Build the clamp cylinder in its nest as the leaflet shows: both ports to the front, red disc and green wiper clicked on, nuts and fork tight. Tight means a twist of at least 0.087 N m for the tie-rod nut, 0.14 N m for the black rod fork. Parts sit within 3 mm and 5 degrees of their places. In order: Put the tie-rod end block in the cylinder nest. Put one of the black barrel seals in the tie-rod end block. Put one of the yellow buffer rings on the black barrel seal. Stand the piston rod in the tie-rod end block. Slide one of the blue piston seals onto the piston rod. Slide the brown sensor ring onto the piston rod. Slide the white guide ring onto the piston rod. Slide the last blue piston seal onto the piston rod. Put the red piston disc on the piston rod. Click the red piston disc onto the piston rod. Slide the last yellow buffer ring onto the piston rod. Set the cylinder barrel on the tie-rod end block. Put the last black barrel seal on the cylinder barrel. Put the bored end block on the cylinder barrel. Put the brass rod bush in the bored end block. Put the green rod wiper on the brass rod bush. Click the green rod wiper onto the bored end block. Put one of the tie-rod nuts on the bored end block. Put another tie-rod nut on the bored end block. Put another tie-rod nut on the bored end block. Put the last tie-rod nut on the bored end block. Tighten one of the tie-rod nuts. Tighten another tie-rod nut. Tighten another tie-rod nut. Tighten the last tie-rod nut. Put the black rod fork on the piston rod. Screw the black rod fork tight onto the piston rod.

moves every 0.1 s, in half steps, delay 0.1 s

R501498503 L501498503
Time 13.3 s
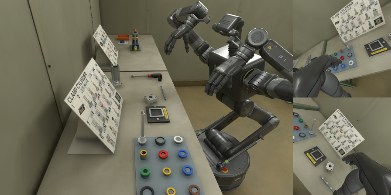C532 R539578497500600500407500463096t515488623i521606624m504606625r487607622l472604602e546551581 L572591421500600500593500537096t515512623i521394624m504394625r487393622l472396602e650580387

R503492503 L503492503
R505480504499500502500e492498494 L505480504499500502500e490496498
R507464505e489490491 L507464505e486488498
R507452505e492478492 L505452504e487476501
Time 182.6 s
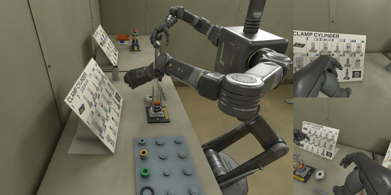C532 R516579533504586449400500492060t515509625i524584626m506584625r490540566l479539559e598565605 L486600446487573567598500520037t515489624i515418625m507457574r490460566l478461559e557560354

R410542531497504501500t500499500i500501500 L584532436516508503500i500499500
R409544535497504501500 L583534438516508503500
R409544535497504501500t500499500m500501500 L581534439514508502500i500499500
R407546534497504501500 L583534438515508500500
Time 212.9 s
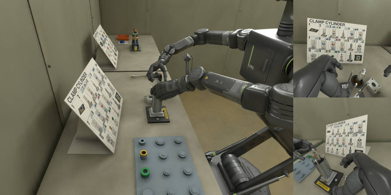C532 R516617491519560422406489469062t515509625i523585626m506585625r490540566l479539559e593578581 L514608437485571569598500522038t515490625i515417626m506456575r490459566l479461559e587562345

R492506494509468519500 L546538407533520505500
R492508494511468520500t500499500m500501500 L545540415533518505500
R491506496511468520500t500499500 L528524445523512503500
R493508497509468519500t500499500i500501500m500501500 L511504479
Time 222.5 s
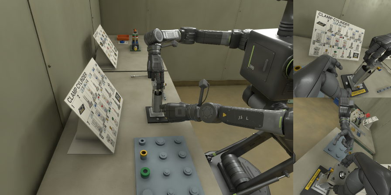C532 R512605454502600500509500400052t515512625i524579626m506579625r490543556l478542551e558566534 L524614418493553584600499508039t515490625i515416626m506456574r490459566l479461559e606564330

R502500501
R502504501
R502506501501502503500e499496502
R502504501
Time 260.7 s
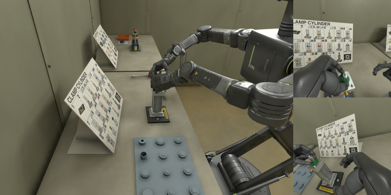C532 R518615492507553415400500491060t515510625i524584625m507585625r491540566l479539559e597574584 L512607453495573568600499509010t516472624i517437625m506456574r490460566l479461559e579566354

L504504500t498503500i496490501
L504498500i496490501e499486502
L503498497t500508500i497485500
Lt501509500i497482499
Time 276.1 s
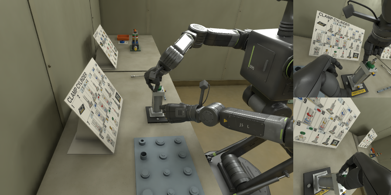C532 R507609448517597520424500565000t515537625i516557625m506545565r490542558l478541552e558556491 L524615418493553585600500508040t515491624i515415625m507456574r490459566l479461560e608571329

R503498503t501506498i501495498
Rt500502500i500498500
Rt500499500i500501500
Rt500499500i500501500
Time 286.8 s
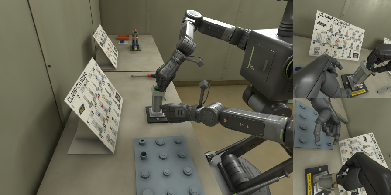C532 R518609449480597516436500423000t516535624i516556626m507544568r490541560l478540555e560546536 L524615418493553585600500508040t515491624i515415625m507456574r490459566l479461560e609571329

Rt500503499i500497499
Rt500501500i500499500
Rt500499500i500501500
Rt500499500i500502500
Rt500498500i500502500
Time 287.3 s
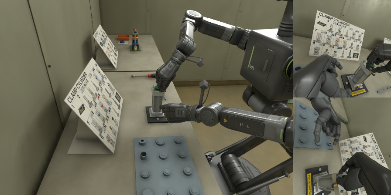C532 R518609449480597516436500423002t515533625i516557626m507544568r490541560l478540555e560546535 L524615418493553585600500508040t515491624i515415625m507456574r490459566l479461560e608571329

Rt500498500i499503500
Rt500496500i499507500m500500501r500500501l500500501
Rt500498500i499507499m500499503r500500502l500500502
Rm500499504
Ri500501500m500499504r500500502
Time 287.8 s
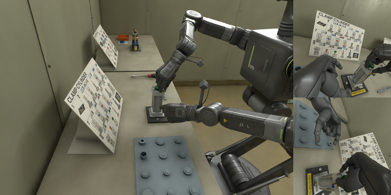C532 R518609449480597516436500423008t515530625i515563625m507544570r490541562l478540556e560546535 L524615418493553585600500508040t515491624i515415625m507456574r490459566l479461560e608571329

Ri500499500r500500502l501500502
Rm499500502r500500502
Rr500500502
Rm500501502r500500502l500500501
Rm500501501
hold
Rl501499501
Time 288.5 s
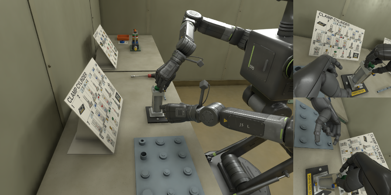C532 R518609449480597516436500423008t515530625i515563625m506544574r490541566l478539559e560546535 L524615418493553585600500508040t515491624i515415625m507456574r490459566l479461560e609571329

hold
R502498505
hold
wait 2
R504460502e506474496
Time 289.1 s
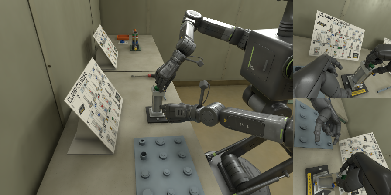C532 R518609449480597516436500423008t515530625i515563625m506544574r490541566l479539559e561546536 L524615418493553585600500508040t515491624i515415625m507456574r490459566l479461560e609571329

R507430505500502500500
R526444526500504500500
R550494552500508500500t500499500i500501500
R561532572500510500500
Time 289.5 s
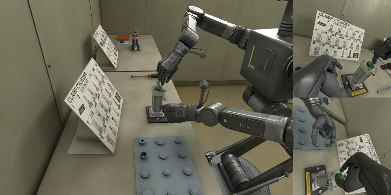C532 R521601452481597517434500424008t515530625i515563625m506544574r490541566l479539559e563541538 L524615418493553585600500508040t515491624i515415625m507456574r490459566l479461560e609571329

R559550580500510500500
R547558588501510498500e529526569
R532560592501510498500e535530571
R516558596500512500500e539534571
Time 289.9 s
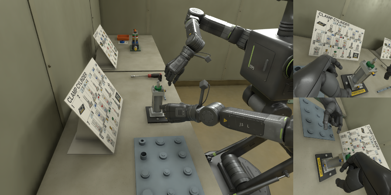C532 R532611468482597518429500429010t515529625i515564625m506544574r490541566l479539559e568545552 L524615418493553585600500508040t515491624i515415625m507456574r490459566l479461560e608571329

R503556599502512501500
R492552601502510501500
R485554600501510498500
R482554603501510498500
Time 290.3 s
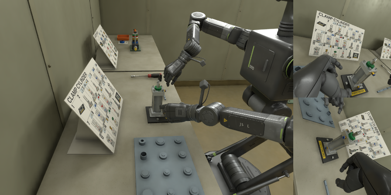C532 R531622488483597520424500435010t515529625i515564625m506544574r490541566l479539559e577552567 L524615418493553585600500508040t515491624i515415625m507456574r490459566l479461560e608571329

R483552601500510500500e556530552
R485552600500510500500e555526545
R485552596502510501500e549522538
R490562574e533528525
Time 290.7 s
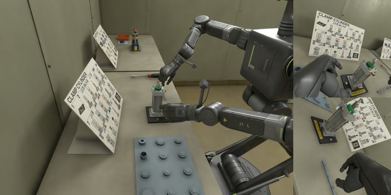C532 R528633509485597521419500441010t515529625i515564625m506544574r490541566l479539559e588559578 L524615418493553585600500508040t515491624i515415625m507456574r490459566l479461560e608571329

R494566550500504500500e515530511
R499546523e505518504
Re500508500
R500498500
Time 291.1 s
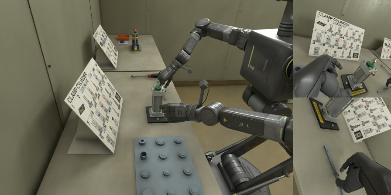C532 R526645518486597521418501443010t515529625i515564625m506544574r490541566l479539559e592564581 L524615418493553585600500508040t515491624i515415625m507456574r490459566l479461560e608571329

hold
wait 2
R501498498
R500498496
hold
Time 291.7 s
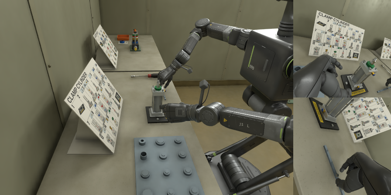C532 R526644518486597521418501443010t515529625i515564625m506544574r490541566l479539559e592564581 L524615418493553585600500508040t515491624i515415625m507456574r490459566l479461560e608571329

hold
hold
R501506503
R500516504499500502500
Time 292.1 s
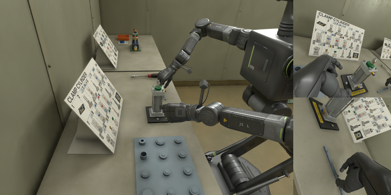C532 R526645517486597521418501443010t515529625i515564625m506544574r490541566l479539559e592564581 L524615418493553585600500508040t515491624i515415625m507456574r490459566l479461560e608571329

R501518503
R500514500
R500506500
hold
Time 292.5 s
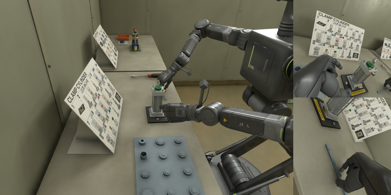C532 R525648518485597521418500443010t515529625i515564625m506544574r490541566l479539559e591565581 L524615418493553585600500508040t515491624i515415625m507456574r490459566l479461560e608571329

hold
Rt500504500i500498500
Rt500506500i500496500
Rt500506500i500496500
Rt500506500i501495500
Ri501495500
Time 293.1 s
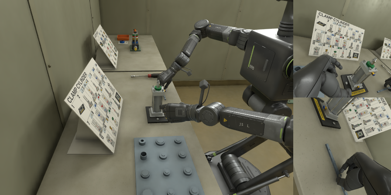C532 R526648518485597521418500443003t515534625i515561625m506544574r490541566l479539559e591566581 L524615418493553585600500508040t515491624i515415625m507456574r490459566l479461560e608571329

Rt500502499i500499499
Rt500506498i500495498m500500498r500500498l500500499
Rt500507497i500494498m500500497r500500497l501500497
Rt500507498
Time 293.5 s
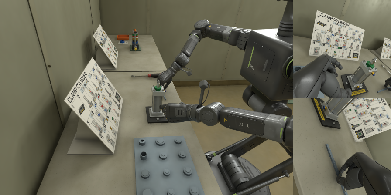C532 R526648518485597521418500443000t515536625i516559625m506544574r490541565l479539559e591566581 L524615418493553585600500508040t515491624i515415625m507456574r490459566l479461560e608571329

R503492499i501494498m500500497r500500497
R503484499m500500497r500500497l500500497
R500474500t501506498m500500497
R500468500m500500497r500500497
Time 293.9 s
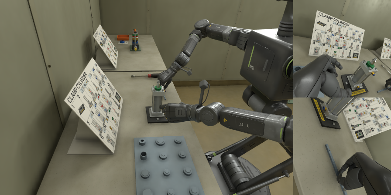C532 R526647518485597521418500443000t515537624i516558625m506544570r490540562l479539556e592565581 L524615418493553585600500508040t515491624i515415625m507456574r490459566l479461560e608571329

R502474501i501495499m500500497r500501497l500501498
hold
Rm500500497
hold
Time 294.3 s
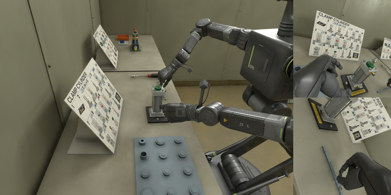C532 R526643518485597521418500443000t515537624i516558625m506544567r490541558l478540553e593564582 L524615418493553585600500508040t515491624i515415625m507456574r490459566l479461560e608571329

Rr500501499l500501499
R493484480500498500500e483490488
R482460445500494500500e457476469
R474440417502490501500e441466455
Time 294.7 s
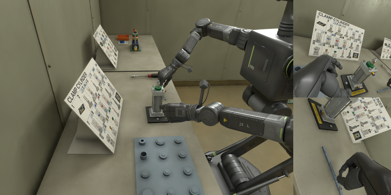C532 R525642517485597521418500443000t515537624i516558625m506544565r490542558l478541552e592563581 L524615418493553585600500508040t515491624i515415625m507456574r490459566l479461560e608571329

R471434405502488501500e439464450
R471432405500488500500e441464444
R472432408500488500500e446460442
R473434410500488500500e448458439
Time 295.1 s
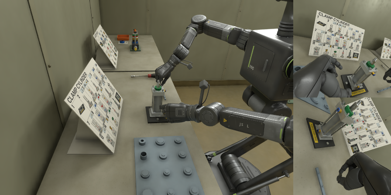C532 R519630499483597520423500437000t515537624i516558625m506544565r490542557l478541552e580556571 L524615418493553585600500508040t515491624i515415625m507456574r490459566l479461560e608571329

R472432408500488500500
R471436409500488500500
R472434408499488502500
R472434408497488501500
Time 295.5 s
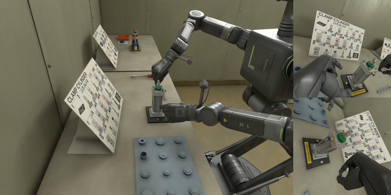C532 R514617480482597519428501430000t515537624i516558625m506544565r490542557l478541552e570548558 L524615418493553585600500508040t515491624i515415625m507456574r490459566l479461560e608571329

R472432408498488499500e468464421
R476452424500490500500
R485490448
R493516475499496502500
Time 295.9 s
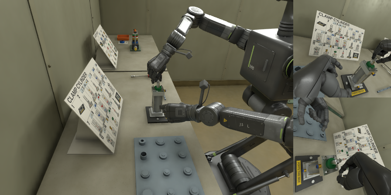C532 R508605462481597517434501425000t515537624i516558625m506544565r490542557l478541552e564542543 L524615418493553585600500508040t515491624i515415625m507456574r490459566l479461560e609571329

hold
hold
R503498503
hold
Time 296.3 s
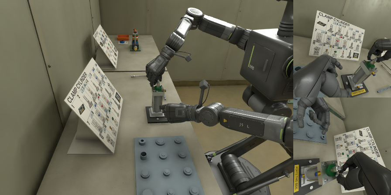C532 R507607459480597517436500424000t515537624i516558625m506544565r490542557l478541552e563543540 L524615418493553585600500508040t515491624i515415625m507456574r490459566l479461560e609571329

hold
hold
hold
R502498505
hold
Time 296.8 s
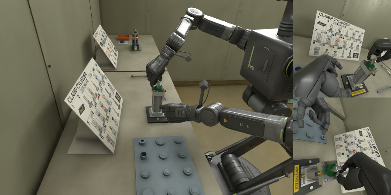C532 R507607459480597517436500424000t515537624i516558625m506544565r490542557l478541552e563543540 L524615418493553585600500508040t515491624i515415625m507456574r490459566l479461560e609571329

hold
Rt502505499i501493498
hold
R502500501
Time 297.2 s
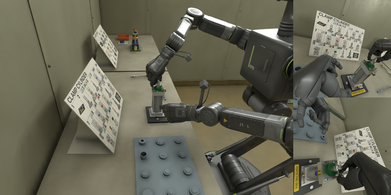C532 R507607459480597517436500424000t516537624i516558625m506544565r490542557l478541552e563543540 L524615418493553585600500508040t515491624i515415625m507456574r490459566l479461560e609571329

R502502501501500498500
R504504500
R504504500
R504504502
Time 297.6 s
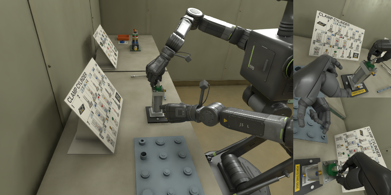C532 R507608459481597517436501424000t516536624i516557625m506544565r490542557l478541552e563544540 L524615418493553585600500508040t515491624i515415625m507456574r490459566l479461560e609571329

R501504503
R501502503
hold
hold
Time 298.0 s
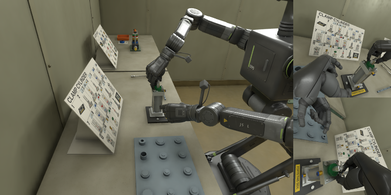C532 R507609459481597517436501424000t516536625i516557625m506544565r490542557l478541552e562544540 L524615418493553585600500508040t515491624i515415625m507456574r490459566l479461560e609571329

Rt500503499i500497499
Rt500501500i500501500
Rt500499500
Rt500498500i500502500
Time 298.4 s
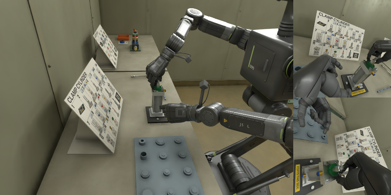C532 R507609459481597517436501424001t516535625i516558625m506544565r490542557l478541552e562544540 L524615418493553585600500508040t515491624i515415625m507456574r490459566l479461560e608571329

Rt500498500i500503500
Rt500497500i499504500
Rt500497500i499505501
Ri499505501
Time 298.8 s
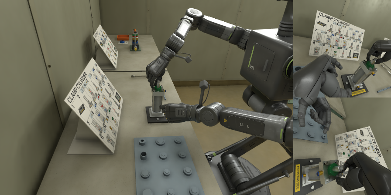C532 R507609459481597517436501424004t516533625i516559625m506544565r490542557l478541552e562544540 L524615418493553585600500508040t515491624i515415625m507456574r490459566l479461560e608571329

Ri500505501
Ri500505501
Ri500505501
R502500501t500499500i500501500m500500502r500500502l500500502
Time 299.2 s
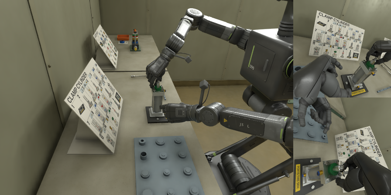C532 R507609459481597517436501424008t516531625i516564626m506544565r490542557l478541552e562544540 L524615418493553585600500508040t515491624i515415625m507456574r490459566l479461560e608571329

Ri500498500m500499503r500499502l500499502
hold
Rm500500502r500499502
R501492503i500498499l501500501
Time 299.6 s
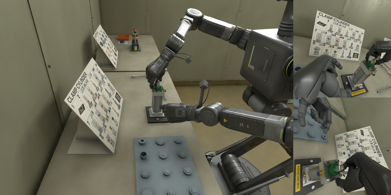C532 R507609459481597517436501424008t516531625i516564626m506543567r490541559l478540554e562544540 L524615418493553585600500508040t515491624i515415625m507456574r490459566l479461560e609571329

R501460503
R501432507500504500500m500500501
R508444527499514502500i499500500m500500502r500500502l500500502
R515482552500528500500t499500500i499501501m500499504r500499503l500500503e520480530
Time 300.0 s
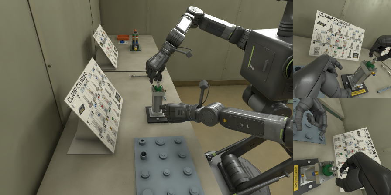C532 R507601459481597518434501425007t516531625i516562625m506544568r490541561l479540555e563542540 L524615418493553585600500508040t515491624i515415625m507456574r490459566l479461560e609571329

R518516569500536500500e519492536
R519534573500538500500m500499503r500500502e517504538
R521542574500540500500m500500502r500500502l500500502e514510534
R521544574500540500500t500499500r500500502e513514531
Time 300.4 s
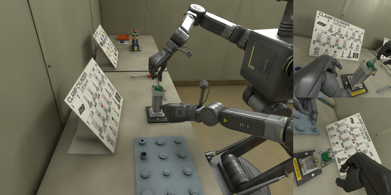C532 R510605473486597521418500443007t515531625i515563626m507542572r490540564l478540558e567540547 L524615418493553585600500508040t515491624i515415625m507456574r490459566l479461560e609571329

R519542573500540500500m500501501e513516531
R521544574500540500500m500501501l500499501e512518529
R519542573500540500500l501499501e511520526
R519542573500538500500i500501500e512518527
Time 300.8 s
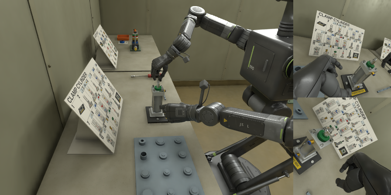C532 R514614488492597524405500468009t515530625i515563626m507543574r490540566l478540559e570543554 L524615418493553585600500508040t515491624i515415625m507456574r490459566l479461560e609571329

R519544573501538498500
R520542571501538498500
R521544574503540499500
R521544574502540501500t500499500
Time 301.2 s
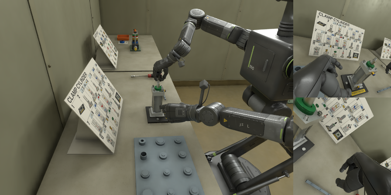C532 R518623503500597525400501495009t515530625i515564626m507544574r490540566l479539560e572547560 L524615418493553585600500508040t515491624i515415625m507456574r490459566l479461560e608571329

R519542573500540500500
R519542573500540500500e513520521
R519542573502540501500e512518518
R518546571502538501500e512520518
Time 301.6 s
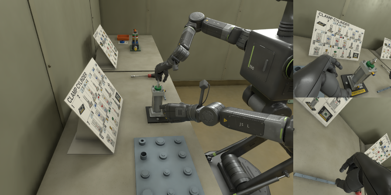C532 R522632518506597525403501523010t515529625i515564626m507544574r490540566l479539560e575553565 L524615418493553585600500508040t515491624i515415625m507456574r490459566l479461560e608571329

R514558558500530500500
R511564541500522500500
R508546521e497532501
R504516506e498518499
